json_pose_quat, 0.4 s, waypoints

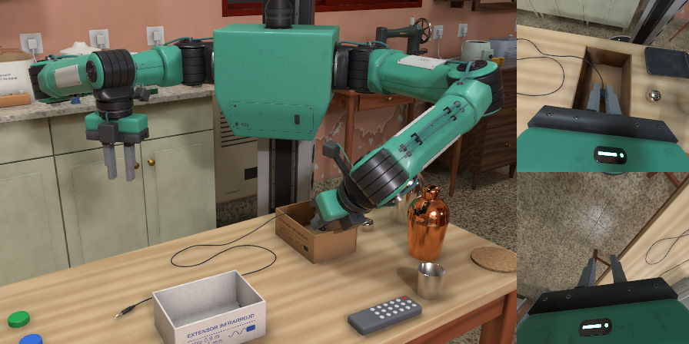R 630 -205 929, 0 0 -100, 0 100 0, 28. L 610 196 856, -54 -48 -69, -67 74 0, 11. Camera 1542 287 1308, -91 -21 -35, -22 97 0
{"right": {"position": [0.630, -0.205, 0.929], "rotation": [0.001, 0.000, 1.000, -0.001], "gripper": 0.028}, "left": {"position": [0.610, 0.196, 0.856], "rotation": [0.366, 0.329, -0.859, 0.140], "gripper": 0.011}}

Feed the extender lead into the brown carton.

{"right": {"position": [0.630, -0.205, 0.930]}, "left": {"position": [0.609, 0.197, 0.843], "rotation": [0.362, 0.329, -0.861, 0.140], "gripper": 0.007}}
